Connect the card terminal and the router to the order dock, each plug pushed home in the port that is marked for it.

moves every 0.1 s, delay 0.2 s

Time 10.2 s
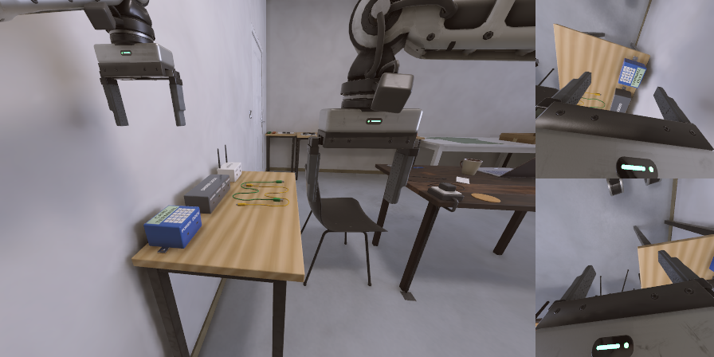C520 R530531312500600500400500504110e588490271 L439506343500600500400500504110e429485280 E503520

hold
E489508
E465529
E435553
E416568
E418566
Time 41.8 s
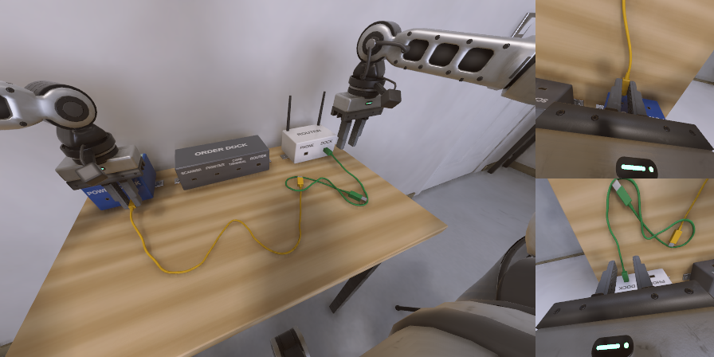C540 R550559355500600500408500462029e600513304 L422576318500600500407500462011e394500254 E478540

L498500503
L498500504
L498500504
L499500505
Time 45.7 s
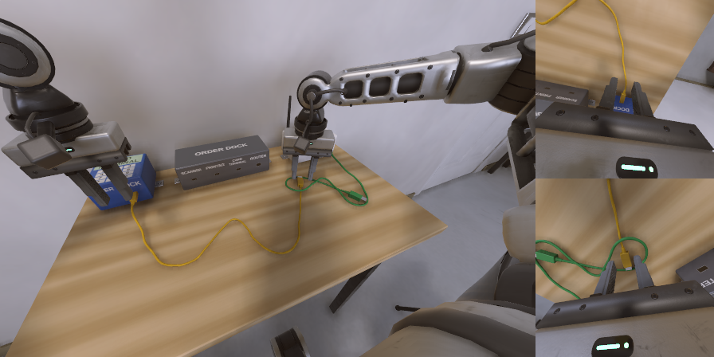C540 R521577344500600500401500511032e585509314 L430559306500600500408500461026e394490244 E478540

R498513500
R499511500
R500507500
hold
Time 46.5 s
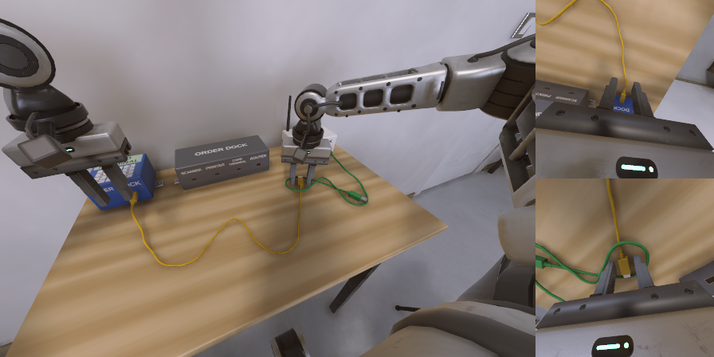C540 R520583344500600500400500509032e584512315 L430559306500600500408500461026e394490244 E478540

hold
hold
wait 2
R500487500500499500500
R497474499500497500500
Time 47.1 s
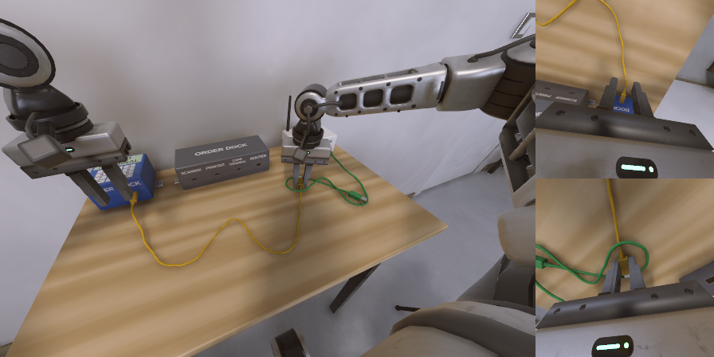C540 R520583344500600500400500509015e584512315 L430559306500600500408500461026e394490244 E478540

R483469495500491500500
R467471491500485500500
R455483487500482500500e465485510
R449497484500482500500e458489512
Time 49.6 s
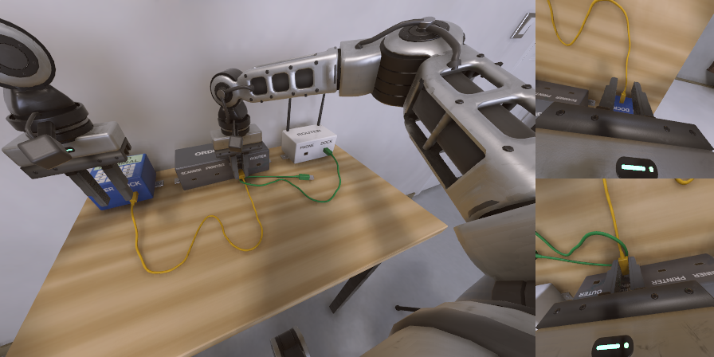C540 R479577345500600499408500462015e547509323 L430559306500600500408500461026e394490244 E478540

R496500508501500500500
R496500510
R495500511 L499501500
R494500512
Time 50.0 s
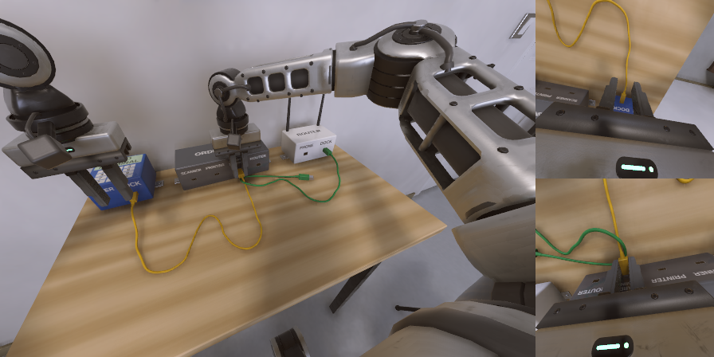C540 R479576346501600498408500461015e545510324 L430559306500600500408500461026e394491245 E478540

R495500510
hold
hold
R498500504
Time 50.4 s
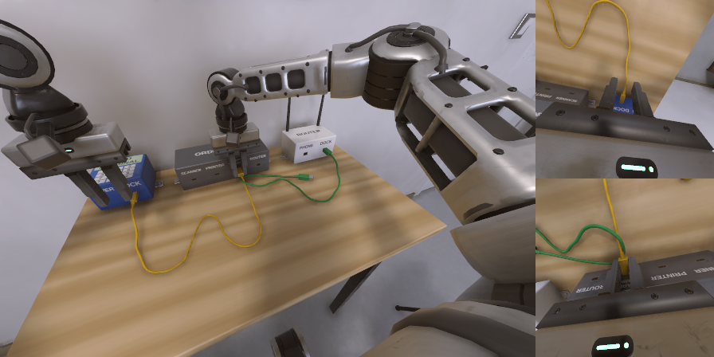C540 R478576347502600497408501462015e544511324 L429559306500600500408500461026e394491245 E478540

R500500499
R500500498
L501500500
R500500499
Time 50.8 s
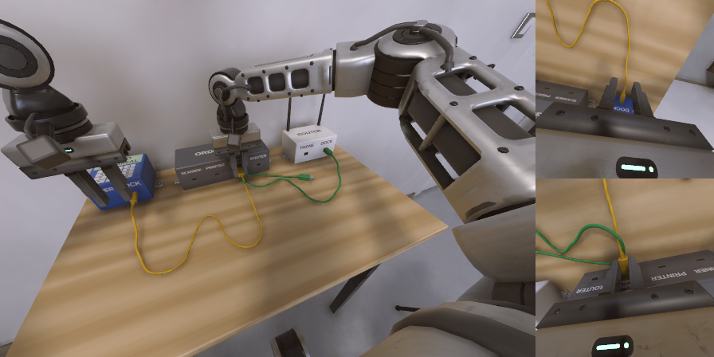C540 R479577346500600500408500462015e546510323 L429559306500600500408500461026e394490244 E478540

L500500500
R500500499500500500515
hold
hold
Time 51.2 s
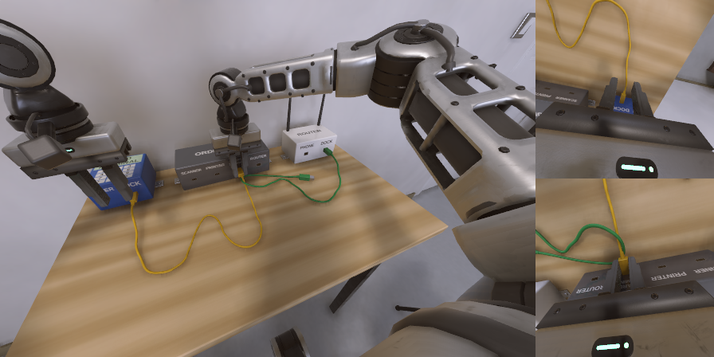C540 R479577346500600500408500462026e546510323 L430559306500600500408500461026e394490244 E478540

hold
R501498499
R505486497
R511474495500502500500
R518476497500510500500e518485494
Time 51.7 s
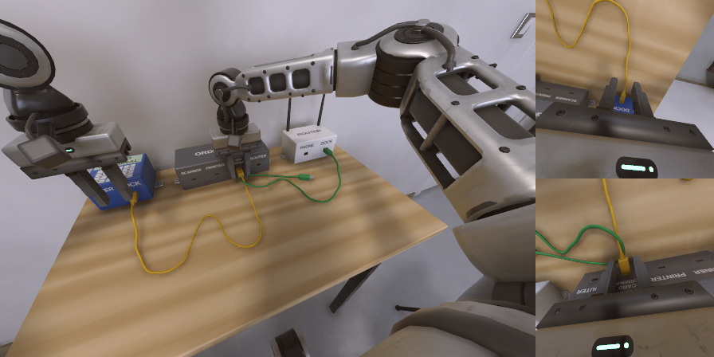C540 R479576346500600500408500462030e548509323 L430559306500600500408500461026e394491244 E478540

R522485500499520500500e521487494
R523493501499527500500
R522498502500530500500
R522500502500530500500
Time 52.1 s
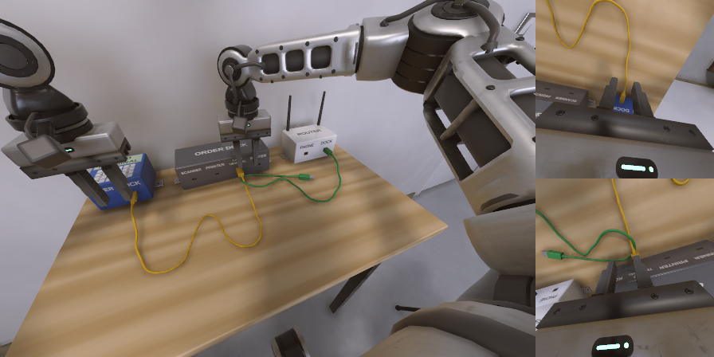C540 R487567345500600500402500482030e556503321 L430559306500600500408500461026e394490244 E478540

R521501503500530500500
R521501503500530500500
R521501503500530499500e516496494
R522501503500530499500e515494493
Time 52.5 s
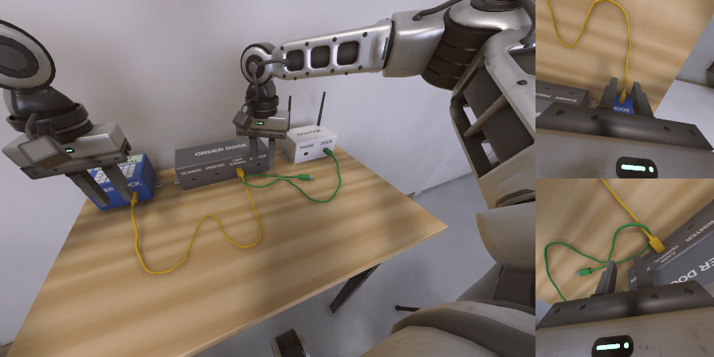C540 R498567346500600500406500534030e565503319 L430560306500600500408500461026e394491244 E478540

R521500503500531500500
R521500503500531500500
R521501503500530500500
R521501503500530500500
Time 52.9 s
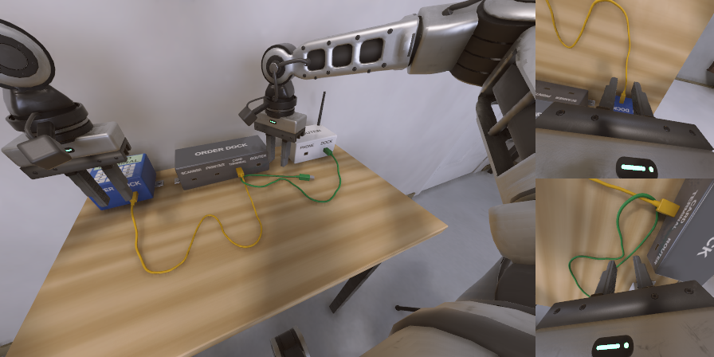C540 R506567347500600500427500569030e572501316 L430559306500600500408500461026e394491244 E478540

R521502502500530500500e518506495
R521503503500530500500e517508496
R521505503500530500500e516507495
R519509502500530500500e515511497
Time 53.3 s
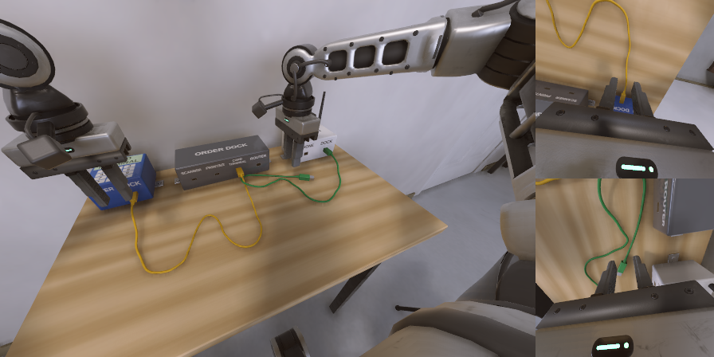C540 R516568349500600500466500594030e580503314 L430559306500600500408500461026e394490244 E478540

R515513502500529500500e512512498
R510518501500519499500
R504520500500509499500
R501514500500503500500
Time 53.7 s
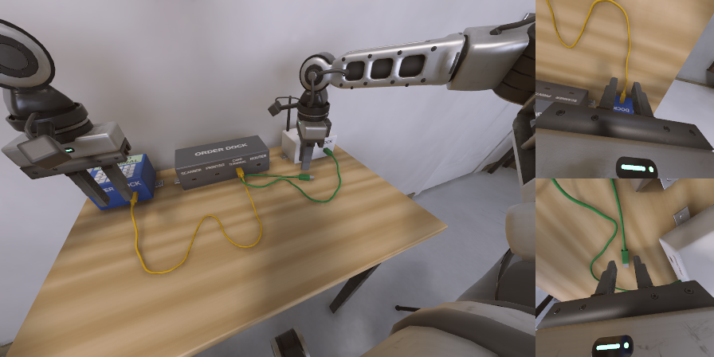C540 R523572350500600500509500600030e585507313 L430559306500600500408500461026e394490244 E478540

R501506500
hold
hold
hold
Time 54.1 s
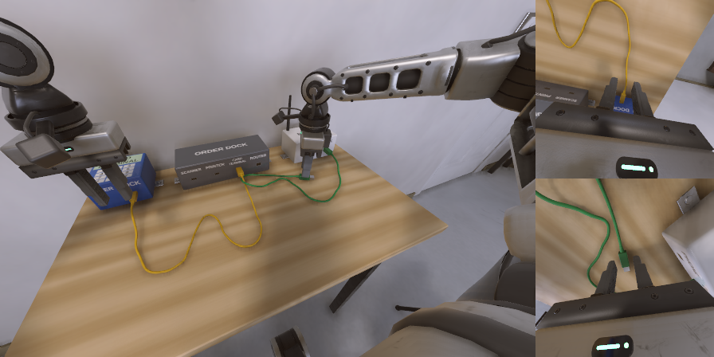C540 R524577350500600500513500599030e585508313 L430559306500600500408500461026e394490244 E478540

R498506500500501500500
R498513500
R499514500
R499510499
R499506499e502508502
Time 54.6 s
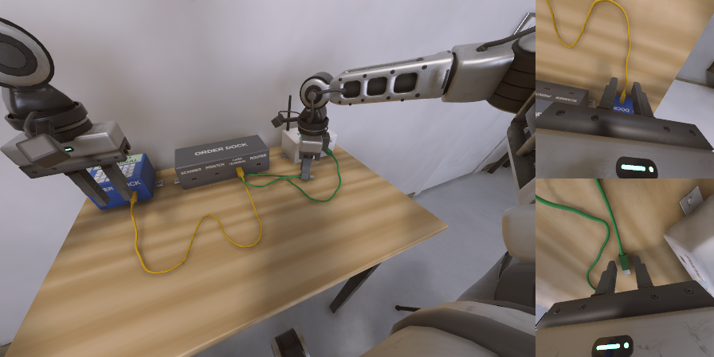C540 R524581350500600500514500599030e584510314 L430559306500600500408500461026e394490244 E478540

R500503500e502509502
hold
L500500500
R500500500500500500470
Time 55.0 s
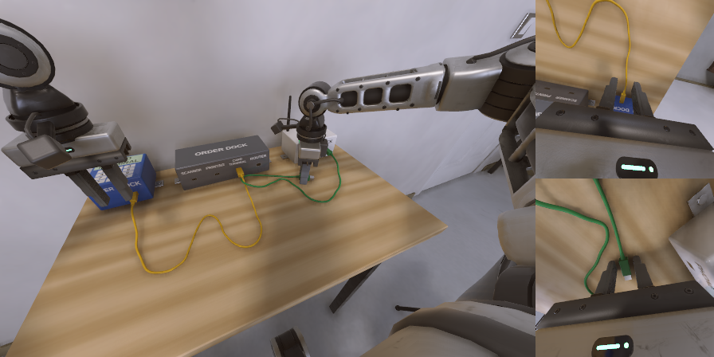C540 R523583350500600500514500599030e585513315 L430559306500600500408500461026e394490244 E478540

hold
hold
hold
hold
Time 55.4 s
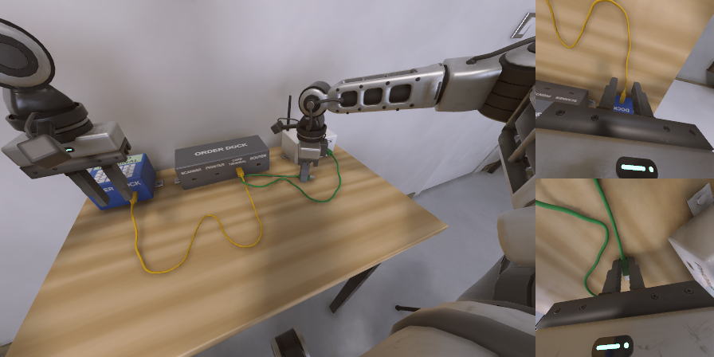C540 R523583350500600500514500599014e585513315 L430559306500600500408500461026e394490244 E478540

hold
R500489500500497500500
R499479500500492500500
R498478499500483500500
R496482498500474500500
R493485497500469500500
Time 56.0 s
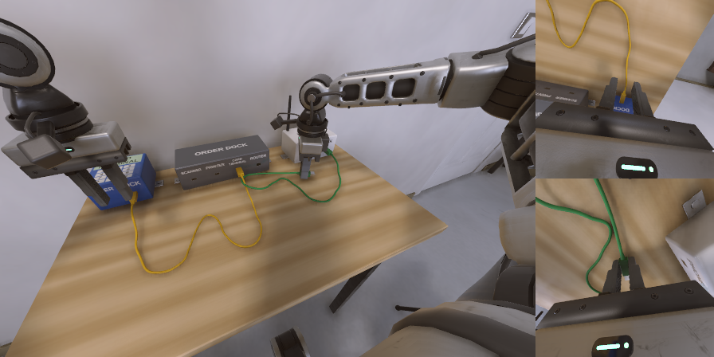C540 R523577349500600500505500600014e585511314 L430559306500600500408500461026e394490244 E478540

R490487495500469500500
R488491494499469500500
R486494493499469500500e490495504
R485497493500470500500e489495504
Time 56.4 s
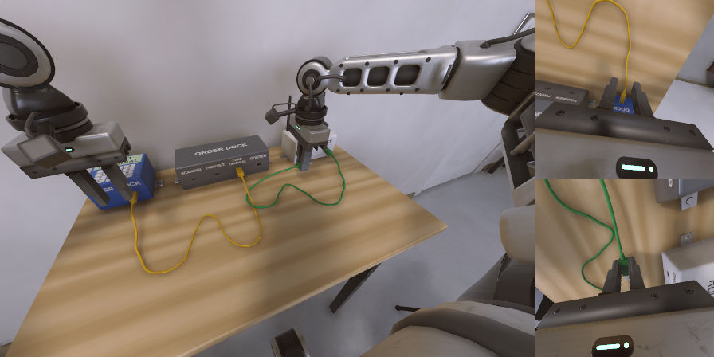C540 R519570347500600500454500589014e583510315 L430559306500600500408500461026e394490244 E478540

R484499493500469500500
R484502493500469500500
R484502493500469501500
R485502493500469501500
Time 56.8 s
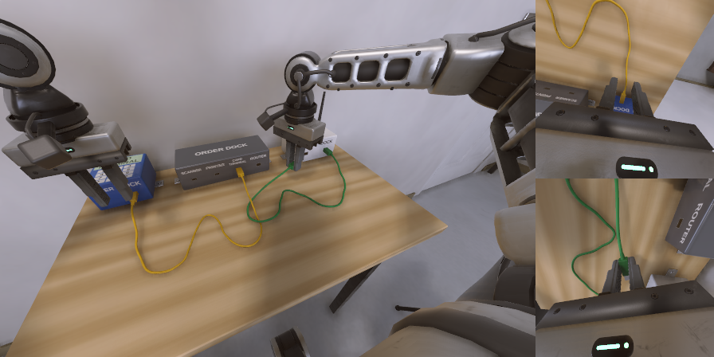C540 R513570345500600500422500563014e578509317 L430559306500600500408500461026e394490244 E478540

R485502493500470500500
R484503493500470500500e487499505
R484503494500469500500e487498504
R484503495500469500500
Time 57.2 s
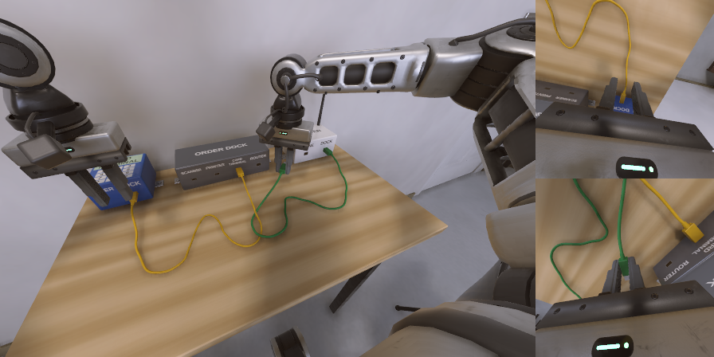C540 R505571341500600500401500515014e574510319 L430559306500600500408500461026e394490244 E478540

R484505497500470500500
R485509504500474500500
R486511512500480500500
R488510517500489500500
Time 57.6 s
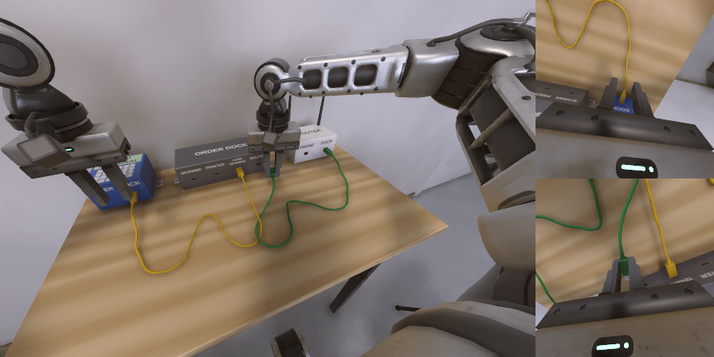C540 R498573340500600500404500471014e567511322 L430559306500600500408500461026e394490244 E478540

R491507518
R496503512
R499501504
hold
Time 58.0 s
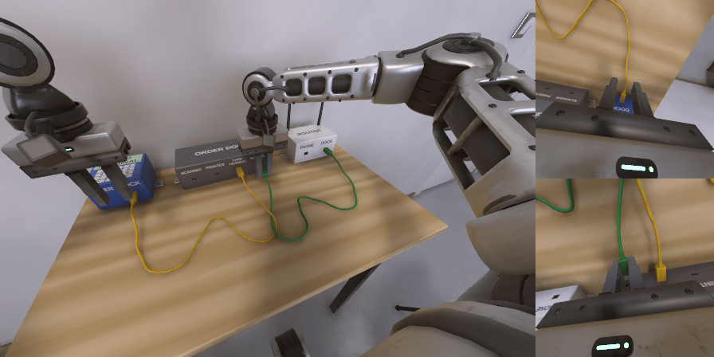C540 R494577347500600500408500461014e562514323 L430559306500600500408500461026e394490244 E478540

hold
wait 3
R500499501
R500499503
R500499504
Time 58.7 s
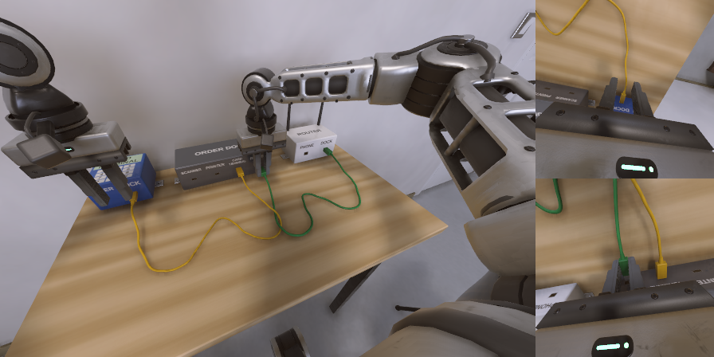C540 R494576347500600500408500462014e562514323 L430559306500600500408500461026e394490244 E478540

R499500505
R498500505
R498500504
R498500505
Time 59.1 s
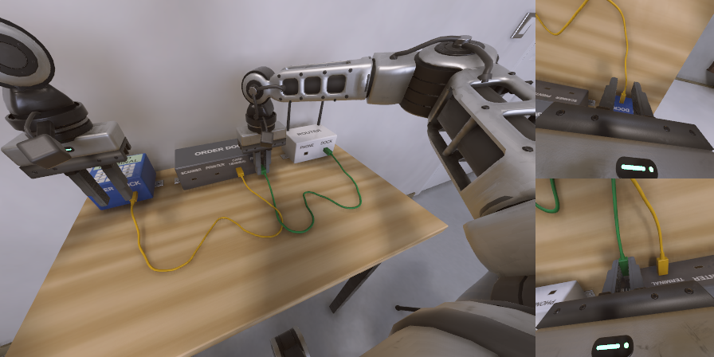C540 R494576349500600500408500462014e561514324 L430559306500600500408500461026e394490244 E478540

R497500506
R497500506
R497500507
R496500508
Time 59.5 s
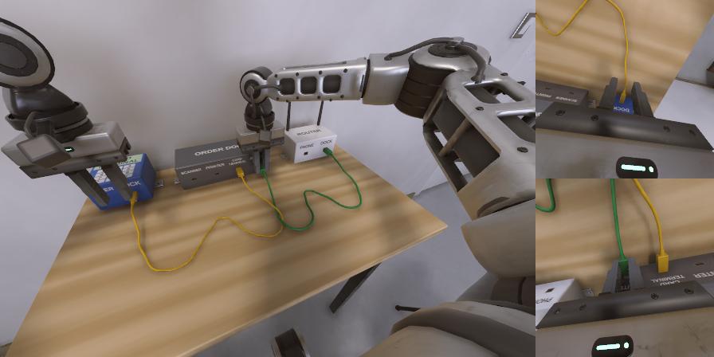C540 R493576351501600499408500462014e559514324 L430559306500600500408500461026e394490244 E478540

R496500509
R495500511
R494500512 L499501501
R495500512
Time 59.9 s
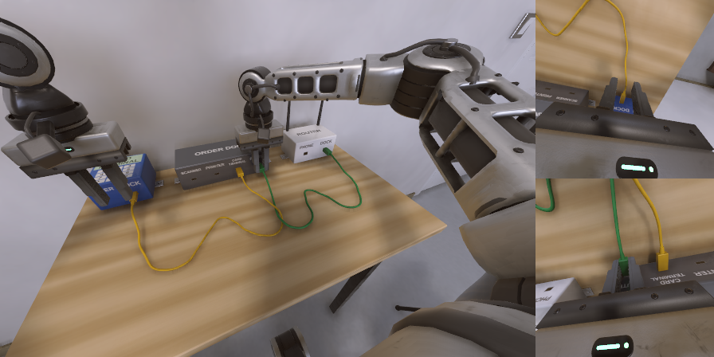C540 R492576352501600498408500462014e557515325 L430559306500600500408500461026e394490245 E478540

hold
hold
hold
R498500504
R500500500
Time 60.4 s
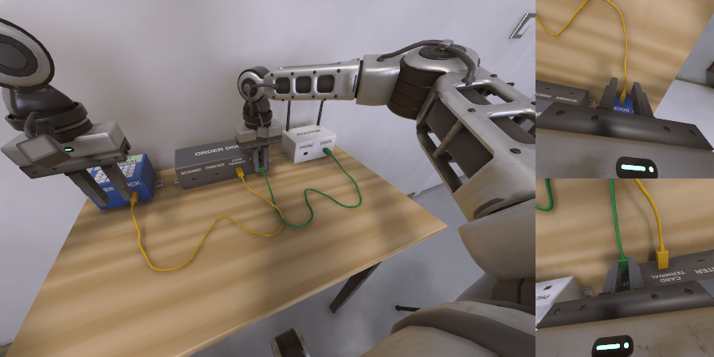C540 R492576352502600497408500462014e557515325 L429559306500600500408500461026e394491245 E478540

R500500498
hold
hold
R500499499500500500515
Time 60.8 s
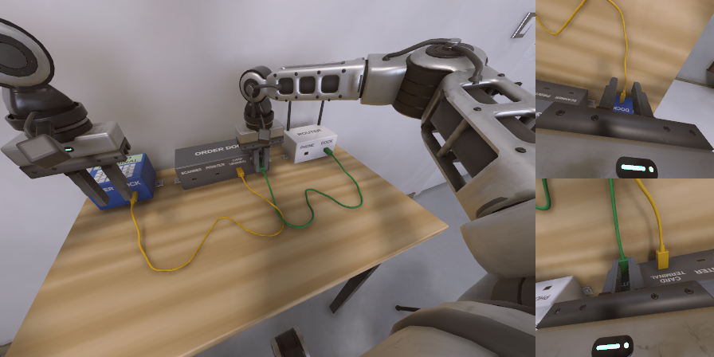C540 R493577352500600500408500462014e559515324 L430559306500600500408500461026e394490244 E478540

hold
R500500499
hold
R501499499
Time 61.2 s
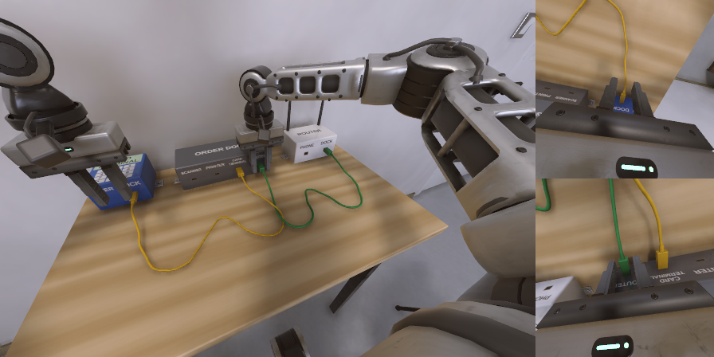C540 R493576351500600500408500462029e559514324 L430559306500600500408500461026e394490244 E478540

R502490497e502492498
R503479493e505487496
R507470484e512486494
R511468474499500500516e517485492
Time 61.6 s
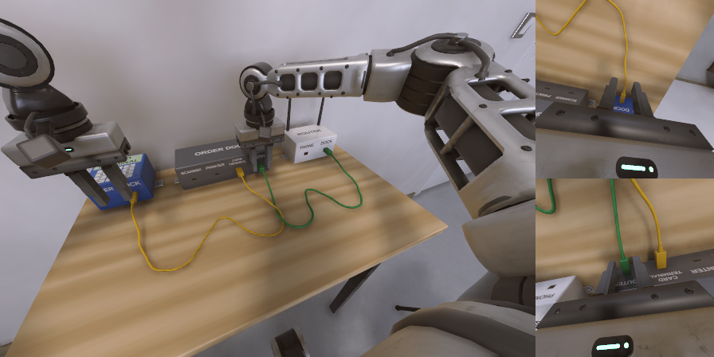C540 R494570349500600500408500462029e560512323 L430559306500600500408500461026e394491244 E478540

R513473469e520485490
R513480468500500500526
R511486473
R508490480
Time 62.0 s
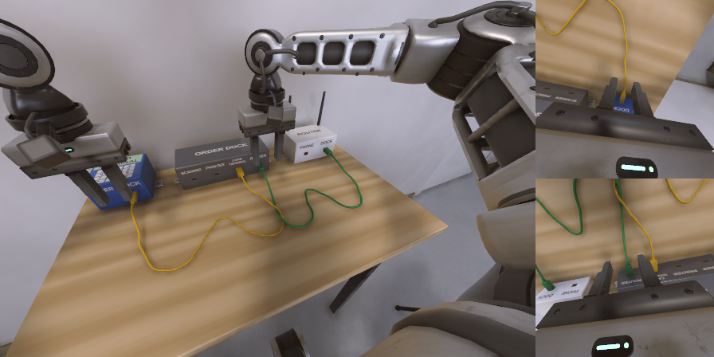C540 R499559336500600500408500462060e569505319 L430559306500600500408500461026e394490244 E478540

R504495490
R501498497
hold
hold
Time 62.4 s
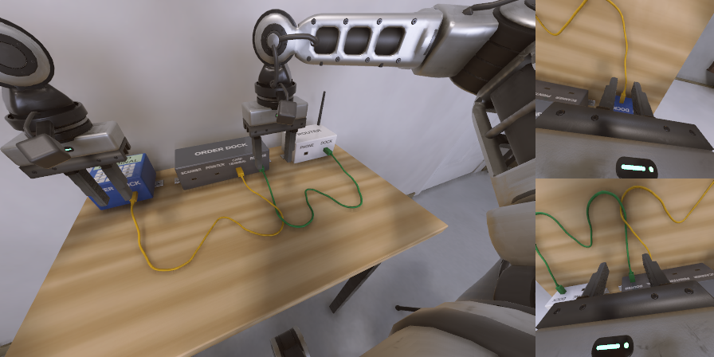C540 R501557332500600500408500462060e572504318 L430559306500600500408500461026e394490244 E478540

hold
hold
hold
hold
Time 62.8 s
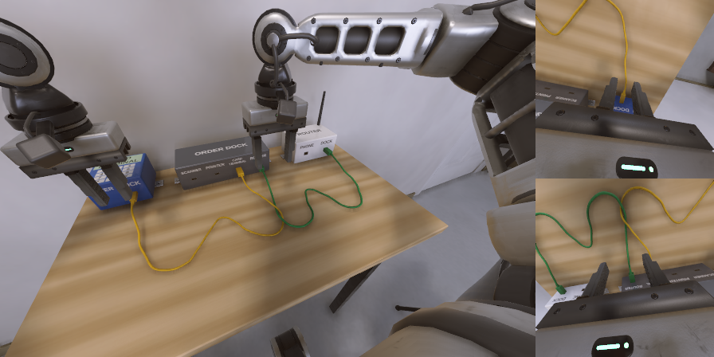C540 R501557332500600500408500462060e572504318 L430559306500600500408500461026e394490244 E478540

hold
hold
hold
hold
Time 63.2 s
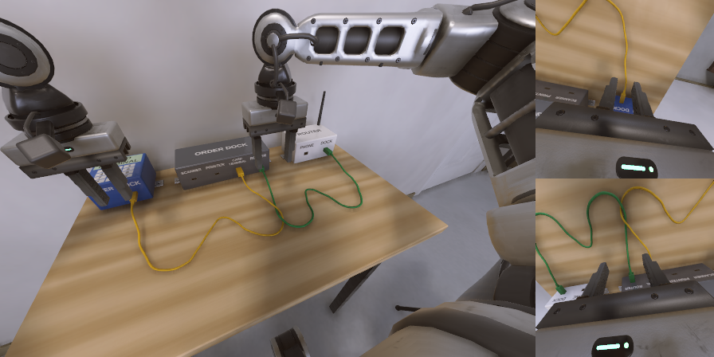C540 R501557332500600500408500462060e572504318 L430559306500600500408500461026e394490244 E478540

done
